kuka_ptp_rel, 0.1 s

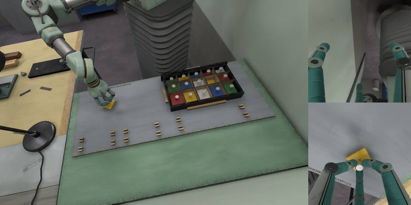R joints 59 100 -86 106 -114 74 -76, 264 -583 59, 0 0 -100, -46 -89 0, 15, tips 0 -16 146, 13 8 146, -13 7 146. L joints 158 12 -131 131 -60 85 -41, 264 158 353, -12 39 -91, 4 -92 -39, 142, tips 0 82 147, 71 -41 147, -71 -41 147. Torso joints 384. Base. Camera 779 -590 679, -46 26 -85, 63 77 -11

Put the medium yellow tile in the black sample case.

R: PTP_REL {A1 1.06, A2 0.71, A3 2.25, A4 1.82, A5 -0.60, A6 3.61, A7 1.16}
R: GRIP(0.6)
R: SET_middle({middle_x -1.1, middle_y 0.3, middle_z 0.6})
